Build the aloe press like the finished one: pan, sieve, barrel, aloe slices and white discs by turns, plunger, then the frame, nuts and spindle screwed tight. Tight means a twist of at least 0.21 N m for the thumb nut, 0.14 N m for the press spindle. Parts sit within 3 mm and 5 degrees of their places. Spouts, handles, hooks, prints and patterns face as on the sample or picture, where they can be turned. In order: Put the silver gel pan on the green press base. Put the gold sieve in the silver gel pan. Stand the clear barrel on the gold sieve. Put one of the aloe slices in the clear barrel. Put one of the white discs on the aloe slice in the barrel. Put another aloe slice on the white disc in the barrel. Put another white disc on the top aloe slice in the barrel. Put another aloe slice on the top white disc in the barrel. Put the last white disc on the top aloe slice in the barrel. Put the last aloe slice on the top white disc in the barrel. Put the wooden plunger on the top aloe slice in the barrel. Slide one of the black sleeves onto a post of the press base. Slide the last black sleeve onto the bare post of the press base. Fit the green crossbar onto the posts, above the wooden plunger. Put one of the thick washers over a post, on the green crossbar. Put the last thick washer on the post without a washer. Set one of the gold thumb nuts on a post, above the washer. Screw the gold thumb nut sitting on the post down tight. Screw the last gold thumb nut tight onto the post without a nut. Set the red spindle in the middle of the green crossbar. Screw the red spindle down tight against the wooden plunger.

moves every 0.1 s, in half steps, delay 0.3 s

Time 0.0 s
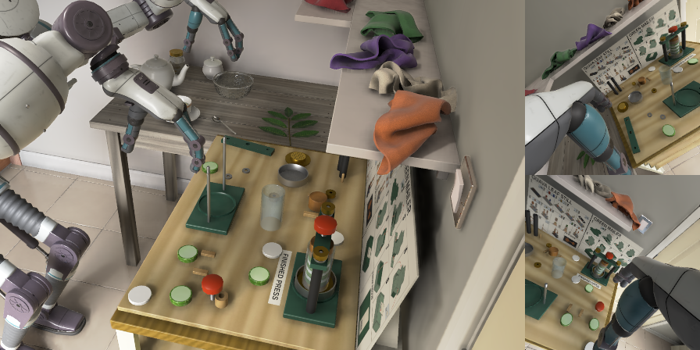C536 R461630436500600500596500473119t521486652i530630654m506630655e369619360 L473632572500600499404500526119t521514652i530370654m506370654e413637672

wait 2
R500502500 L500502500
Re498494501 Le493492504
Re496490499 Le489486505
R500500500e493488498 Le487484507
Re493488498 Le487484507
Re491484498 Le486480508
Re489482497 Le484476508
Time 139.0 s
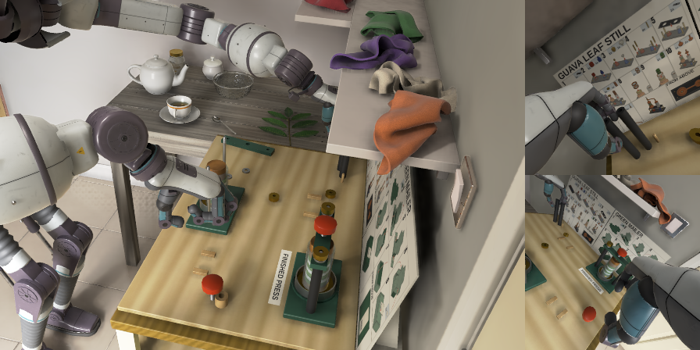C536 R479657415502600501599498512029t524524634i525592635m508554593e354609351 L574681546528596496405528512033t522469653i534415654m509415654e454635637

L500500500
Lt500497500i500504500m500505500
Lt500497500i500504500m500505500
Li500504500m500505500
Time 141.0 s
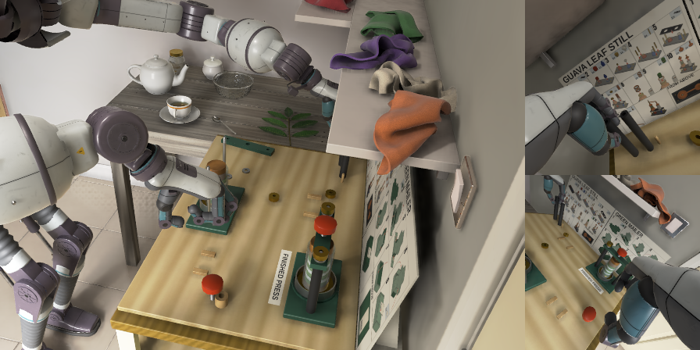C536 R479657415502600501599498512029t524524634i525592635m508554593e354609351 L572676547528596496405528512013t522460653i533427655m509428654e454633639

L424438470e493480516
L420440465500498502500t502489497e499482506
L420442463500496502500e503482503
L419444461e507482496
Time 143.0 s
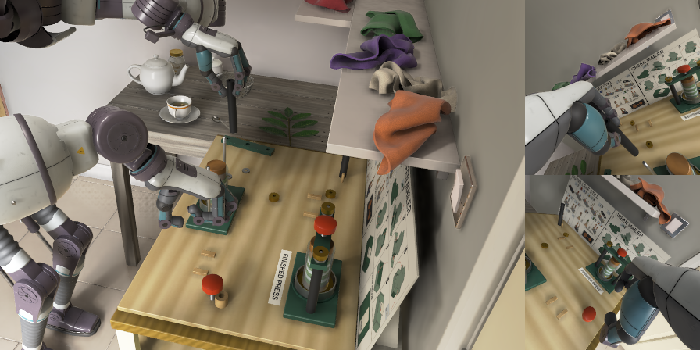C536 R479657415502600501599498512029t524524634i525592635m508554593e355609351 L489631512529596498404529505012t522460653i533427654m509429654e467616624

hold
L502502500499500506500e498492502
L502506500499500513500e497486507
L502510500498500511500e497484507
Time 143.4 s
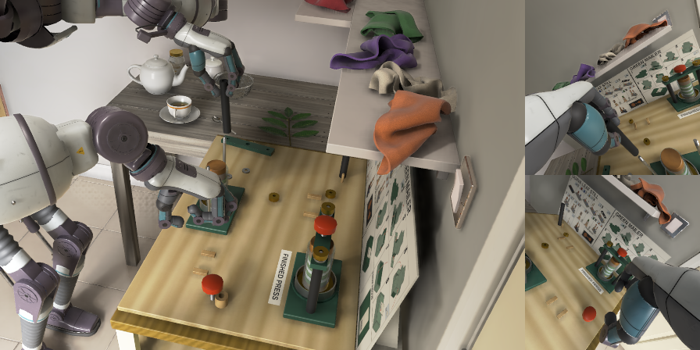C536 R479657415502600501599498512029t524524634i525592635m508554593e354609351 L486631511528596499404528505012t522460653i533427654m509429654e468613623

L502512502497500507500e496488509
L502508502e496492509
hold
hold
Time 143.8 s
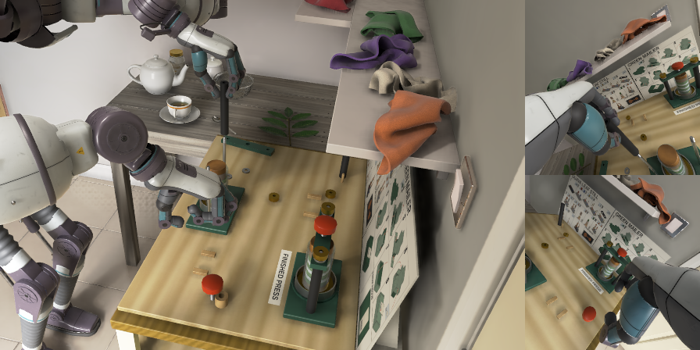C536 R479657415502600501599497512029t524524634i525592635m508554593e354609351 L486632510522597498403522504012t522460653i533427654m509429654e467610624

hold
hold
L500504500
L500508500
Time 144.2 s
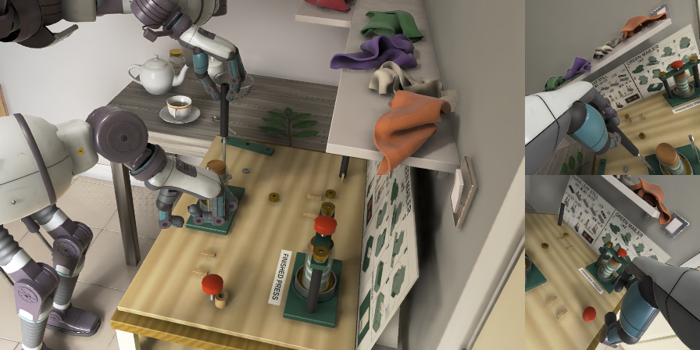C536 R479657415502600501599498512029t524524634i525592635m508554593e354609351 L486634510520598497402521504012t522460653i533427654m509429654e467609625

L500510500
L500510500
L500510500
L500510502
L501510504
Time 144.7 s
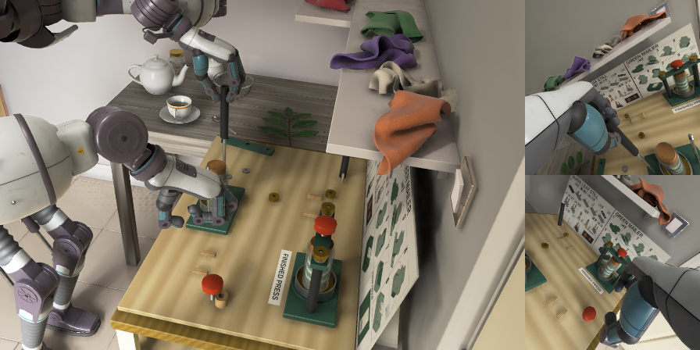C536 R479657415502600501599498512029t524524634i525592635m508554593e354609351 L486635510520598497402521504012t522460653i533427654m509429654e467610625

L501510506
L501510506
L501510504
L500508502
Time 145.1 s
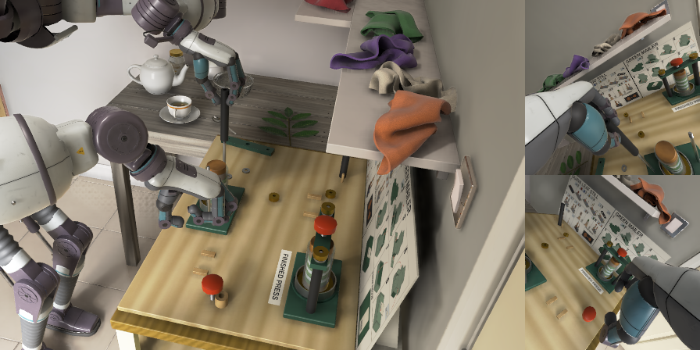C536 R479657415502600501599498512029t524524634i525592635m508554593e354609351 L486637511521598497402521504012t522460653i533427654m509429654e466612626

L500508502
hold
hold
L498500500
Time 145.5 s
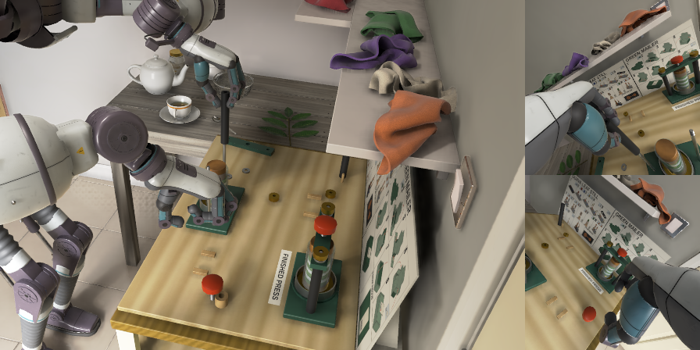C536 R479657415502600501599498512029t524524634i525592635m508554593e354609351 L487639512520598497402521504012t522460653i533428654m509429654e466613627

hold
L500502498
L499518494t502491498m500503500
L498536492t502492498i500504499m500502500
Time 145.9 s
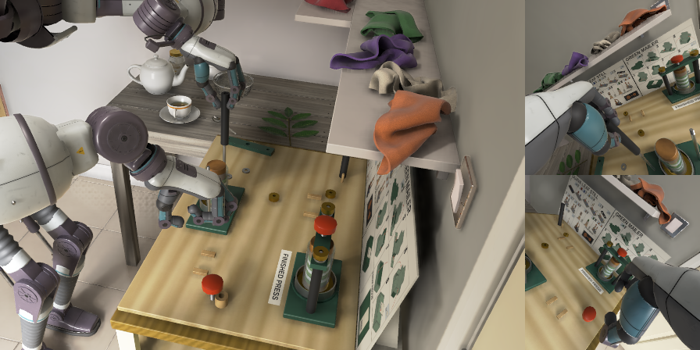C536 R479657415502600501599498512029t524524634i525592635m508554593e354609351 L487640512520598497402521504012t522460653i533428654m509429654e465613627

L499556494t502493498e497524495
L499566496t501496499i500503499m500501499e494528501
L500574498e491534504
L500574500i499502499e489536507
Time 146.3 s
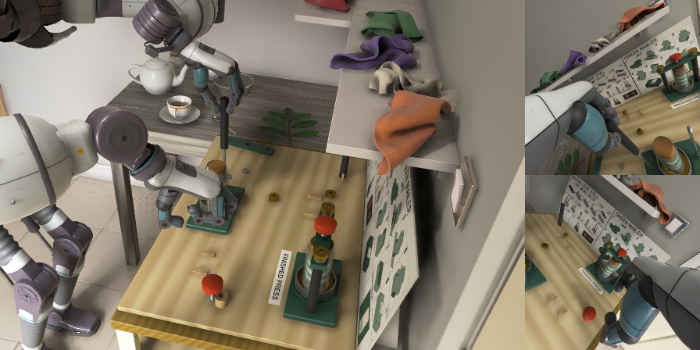C536 R479657415502600501599498512029t524524634i525592635m508554593e354609351 L486644511520598497402520504012t522460653i534427654m509429655e465616627

L498574502e488536509
L498572500e489536505
L500566500e490532502
L500558500e490528502
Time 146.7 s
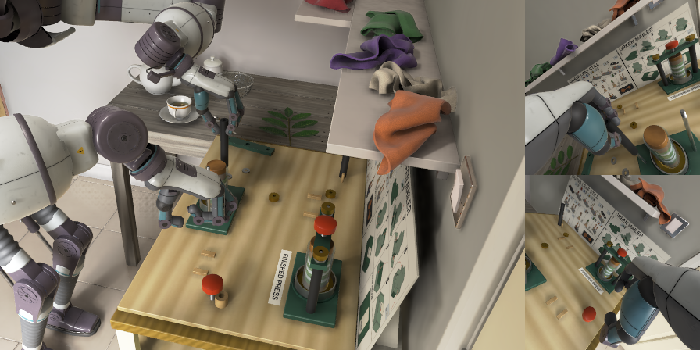C536 R479657415502600501599497512029t524524634i525592635m508554593e354609351 L486659510520598498402520504012t522460653i534427654m509429654e464623627

L500542500i499503499e492520502
L498526500
hold
L500502500
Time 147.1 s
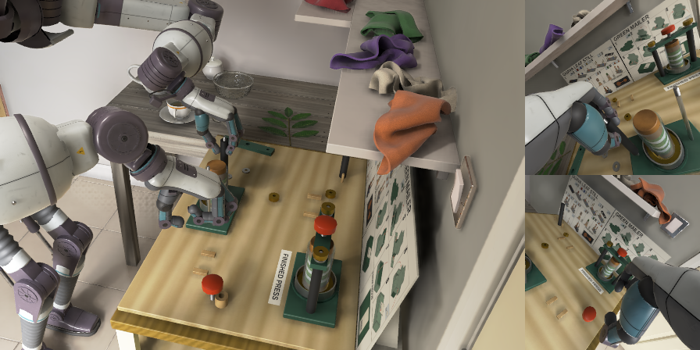C536 R479657415502600501599498512029t524524634i525592635m508554593e354609351 L486673511520598498402520504012t522460653i534427654m509428654e462630628

hold
hold
hold
Lt500499500i500501500m500501500
Lt500501500i500499500m500499500
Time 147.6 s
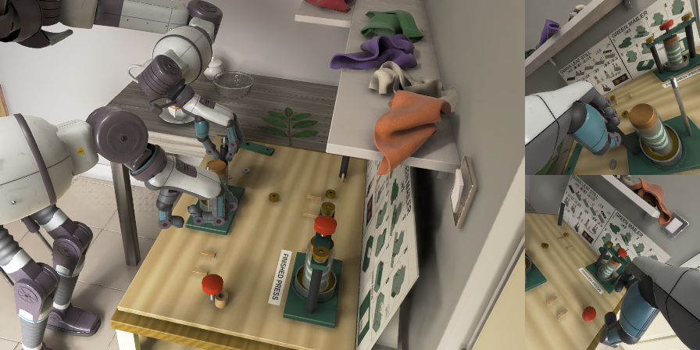C536 R479657415502600501599498512029t524524634i525592635m508554593e354609351 L486678510520598497402521504012t522460653i534427654m509428654e461631629

hold
Lt500501500i500499500m500499500
Lt500501500i500499500m500499500
Lt500503500i500497500m500497500
Lt500507500i500492500m500490499
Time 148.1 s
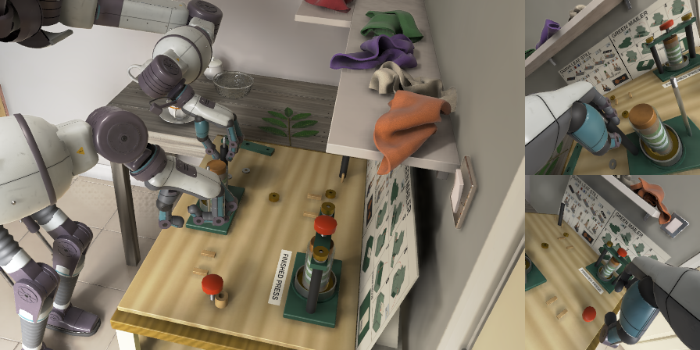C536 R479657415502600501599498512029t524524634i525592635m508554593e354609351 L486678511520598497402521504014t522461653i534426654m509427655e461631629

Lt500507500i500491500m500489500
hold
Lt500501500m500497500
hold
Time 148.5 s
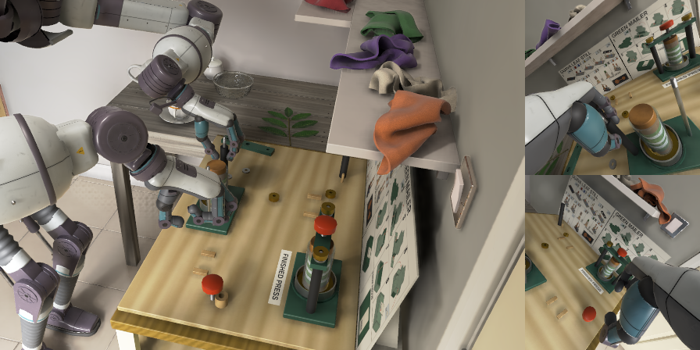C536 R479657415502600501599498512029t524524634i525592635m508554593e354609351 L486677510520598497402521504022t522465653i534422654m509423654e461631629

L500498500
L500488500
L500470500
L500444500
L500426500e513462493
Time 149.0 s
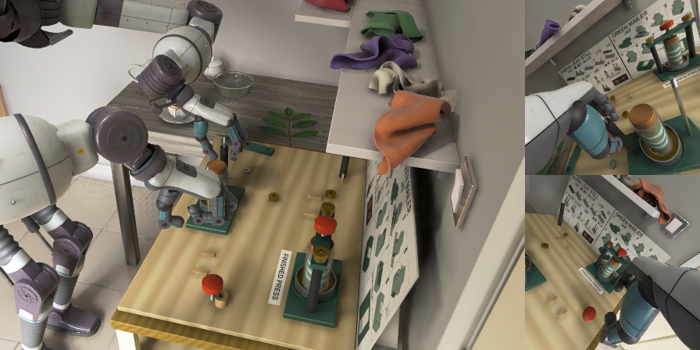C536 R479657415502600501599498512029t524524634i525592635m508554593e354609351 L486677510520598497402521504033t522468653i534415654m509415654e461631629

L500420498e515456493
L502428500e511462493
L509448502e506472499
L520472508502500500500
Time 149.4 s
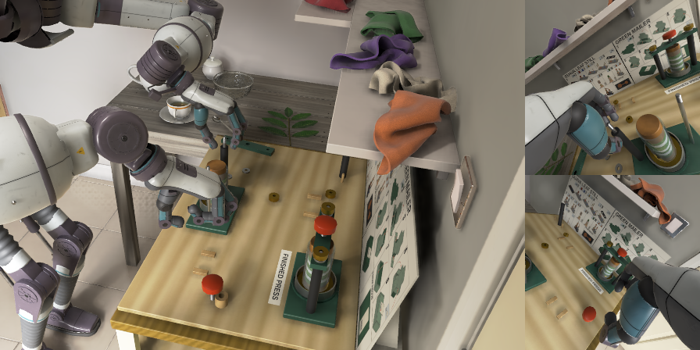C536 R479657415502600501599498512029t524524634i525592635m508554593e354609351 L486669511521598497402521504033t522468653i534415654m509415654e463627628

L547486516502500498500
L573494523
L588502527500500498500e482488531
L595504530
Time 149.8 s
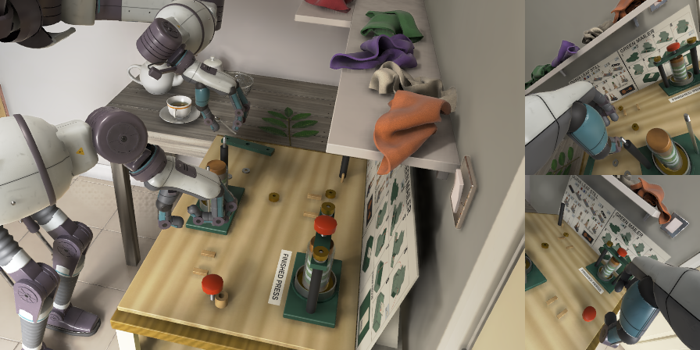C536 R479657415502600501599498512029t524524634i525592635m508554593e354609351 L488655511521598498402521504033t522468653i534415654m509415654e464620628

L597506531499500496500
L597512531
L597514531499500496500e488498519
L597516531499500496500e491496514
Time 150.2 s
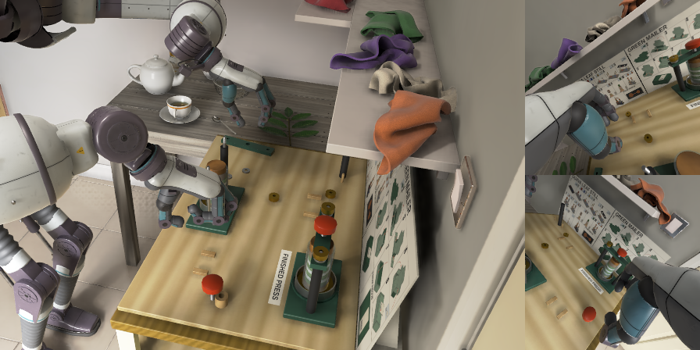C536 R479657415503600501599497512029t524524634i525592635m508554593e354609351 L506654517522598498402522504033t522468653i534415654m509415654e461618634

L597518531499500496500e494502510
L597522531499500496500e497504505
L597522531
L597522529499500494500
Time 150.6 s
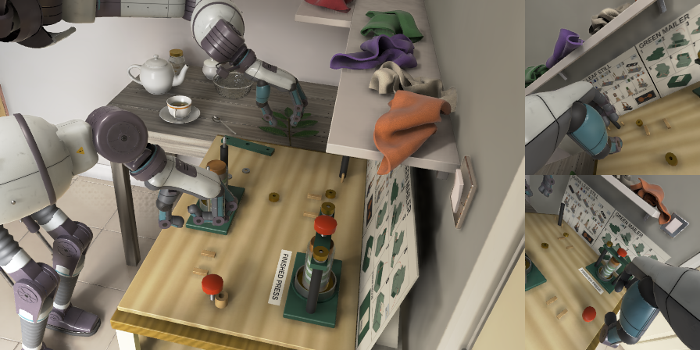C536 R479657415502600501599497512029t524524634i525592635m508554593e354609351 L525656523523597498403523504033t522468653i534415654m509415654e458618638

L596526528
L596526528501500496500e509506484
L592524524501500496500e512502481
L582522520e512506479
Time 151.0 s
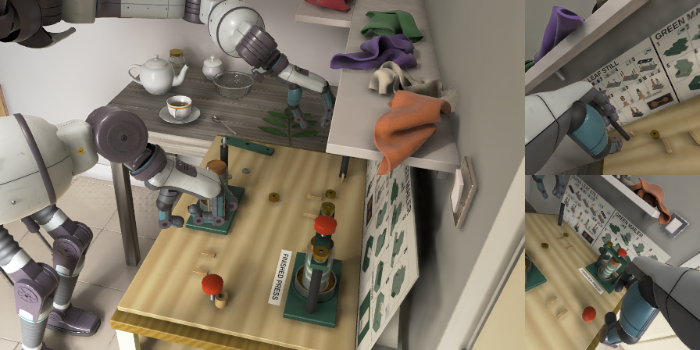C536 R479657415502600501599497512029t524524634i525592635m508554593e354609351 L549661530525597498403525504033t522468653i534415654m509415654e459619637

L561520515499500496500e509510484
L541510509
L519508504
hold
